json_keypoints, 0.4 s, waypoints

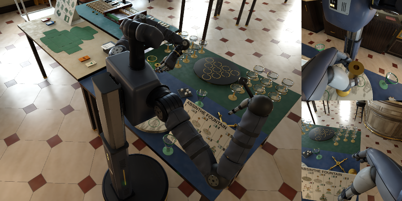R 332 -390 521, -1 50 -87, 100 1 -1, 96, tips 15 -12 123, 21 106 124, 4 106 125, -13 107 122, -28 104 102. L 326 219 352, -53 46 -71, 65 76 0, 21, tips 15 -28 124, 24 -64 125, 6 -64 125, -11 -42 56, -22 -41 51. Base. Camera -354 -724 1193, 40 60 -70, 84 -54 2
{"right": {"points": [333.2, -449.9, 625.0, 274.3, -390.3, 521.4, 390.3, -389.7, 520.7], "thumb": [15.0, -12.1, 123.0], "index": [21.1, 105.7, 124.2], "middle": [4.0, 106.4, 125.3], "ring": [-12.5, 106.7, 121.6], "little": [-28.1, 104.4, 102.2]}, "left": {"points": [390.4, 163.5, 436.9, 339.8, 234.2, 351.7, 313.0, 203.2, 351.8], "thumb": [15.3, -27.9, 124.4], "index": [23.8, -64.0, 125.4], "middle": [5.8, -63.7, 125.2], "ring": [-10.5, -42.4, 55.7], "little": [-22.2, -41.5, 50.8]}, "base": [0.0, 0.0, 0.000]}

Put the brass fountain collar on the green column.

{"right": {"points": [332.4, -450.2, 625.2, 273.6, -390.6, 521.5, 389.6, -390.1, 520.9], "thumb": [14.9, -12.0, 123.1], "index": [21.1, 105.6, 124.3], "middle": [3.9, 106.3, 125.3], "ring": [-12.6, 106.7, 121.6], "little": [-28.2, 104.3, 102.2]}, "left": {"points": [389.8, 163.1, 437.4, 334.4, 228.2, 352.2, 317.4, 208.6, 352.2], "thumb": [16.2, -42.7, 120.5], "index": [22.7, -56.7, 123.4], "middle": [6.3, -56.7, 123.2], "ring": [-10.7, -42.7, 55.5], "little": [-21.9, -41.4, 50.6]}, "base": [-0.7, -0.1, 0.142]}
